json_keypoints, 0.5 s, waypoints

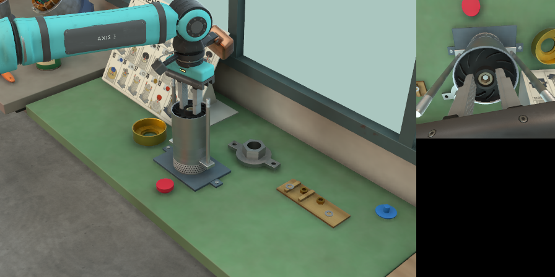R 828 -175 982, 0 0 -100, -24 97 0, 30. Camera 85 -1229 1779, 50 66 -57, 80 -60 0
{"arm": {"points": [827.7, -175.7, 1102.1, 833.6, -199.5, 982.0, 821.5, -151.0, 982.2]}}

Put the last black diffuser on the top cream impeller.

{"arm": {"points": [827.3, -175.9, 1099.7, 835.4, -207.0, 979.6, 820.2, -143.8, 979.8]}}
